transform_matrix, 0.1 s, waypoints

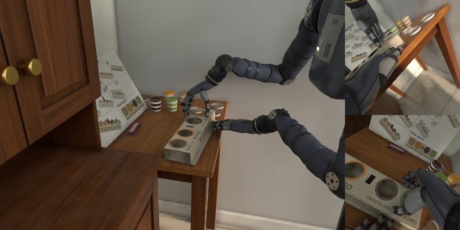R 479 -221 862, -2 23 -97, 99 -13 -5, 66, tips 15 4 125, 21 89 126, 4 80 124, -13 83 122, -27 91 109. L 319 -181 770, 25 -22 -94, -80 50 -33, 32, tips 55 -104 74, 27 -144 97, 3 -157 97, -19 -146 96, -40 -123 85. Base. Camera 393 803 1302, 16 -90 -40, -99 -17 -1
right matrix: 0.135 0.991 -0.022 0.479 0.966 -0.126 0.227 -0.221 0.223 -0.051 -0.974 0.862; gripper: 0.066; thumb: 0.015 0.004 0.125; index: 0.021 0.089 0.126; middle: 0.004 0.080 0.124; ring: -0.013 0.083 0.122; little: -0.027 0.091 0.109
left matrix: -0.540 -0.803 0.251 0.319 -0.840 0.497 -0.218 -0.181 0.051 -0.328 -0.943 0.770; gripper: 0.032; thumb: 0.055 -0.104 0.074; index: 0.027 -0.144 0.097; middle: 0.003 -0.157 0.097; ring: -0.019 -0.146 0.096; little: -0.040 -0.123 0.085
base: 0.000 0.000 0.000

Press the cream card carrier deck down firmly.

right matrix: 0.116 0.992 0.057 0.484 0.967 -0.126 0.220 -0.221 0.225 0.029 -0.974 0.858; gripper: 0.069; thumb: 0.015 0.003 0.125; index: 0.021 0.090 0.126; middle: 0.004 0.088 0.125; ring: -0.013 0.090 0.121; little: -0.029 0.093 0.108
left matrix: -0.533 -0.808 0.250 0.314 -0.845 0.491 -0.214 -0.180 0.050 -0.325 -0.944 0.770; middle: 0.004 -0.157 0.099; ring: -0.018 -0.146 0.097; little: -0.040 -0.122 0.086
